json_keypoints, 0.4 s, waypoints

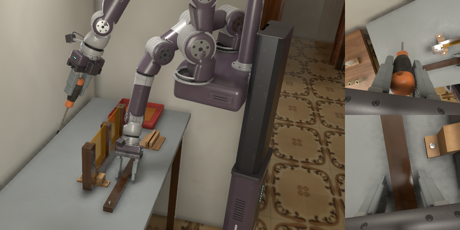R 286 197 19, -9 42 -91, 98 20 0, 53. L 367 394 423, 31 21 -93, -30 -91 -30, 33. Base. Camera -326 1354 928, 32 -84 -44, -92 -39 8
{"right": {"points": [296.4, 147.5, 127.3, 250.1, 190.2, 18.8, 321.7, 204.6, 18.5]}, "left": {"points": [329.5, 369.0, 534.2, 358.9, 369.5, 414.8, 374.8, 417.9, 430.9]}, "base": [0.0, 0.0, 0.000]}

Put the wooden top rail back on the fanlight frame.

{"right": {"points": [296.5, 146.3, 127.3, 269.9, 193.0, 18.7, 302.3, 199.5, 18.6]}, "left": {"points": [329.5, 369.0, 534.3, 363.9, 384.8, 420.0, 369.8, 402.9, 426.1]}, "base": [0.1, -0.1, 0.000]}
